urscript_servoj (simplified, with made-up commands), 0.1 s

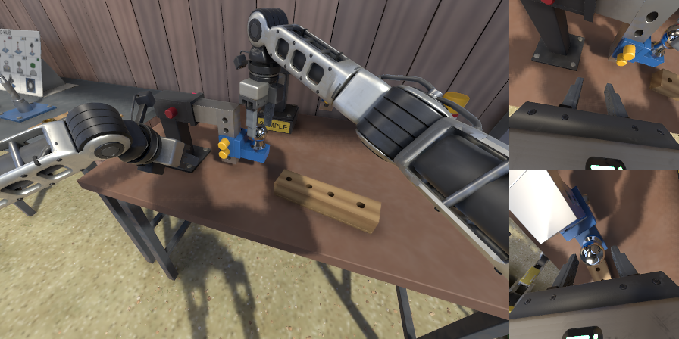R joints 87 4 -59 45 66 -105 168, 591 -72 161, 4 5 -100, 74 -68 -1, 61. L joints 68 46 -67 115 50 -70 -137, 525 117 124, 63 -28 -72, -41 -91 0, 40. Torso joints 337. Base. Camera 125 -9 419, 76 -8 -65, -11 -99 0
right: servoj([1.5182, 0.0755, -1.0339, 0.7835, 1.1570, -1.8401, 2.9404])
right: rq_move(114)
left: servoj([1.1900, 0.7996, -1.1674, 2.0136, 0.8749, -1.2160, -2.3867])
left: rq_move(161)
set_torso([0.337])
set_base([0.000, 0.000, 0.0000])

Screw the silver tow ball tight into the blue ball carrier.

right: servoj([1.5984, 0.0695, -1.0355, 0.7533, 1.1321, -1.8694, 2.8764])
left: servoj([1.1903, 0.7983, -1.1678, 2.0121, 0.8749, -1.2162, -2.3871])
set_base([0.000, 0.000, 0.0002])
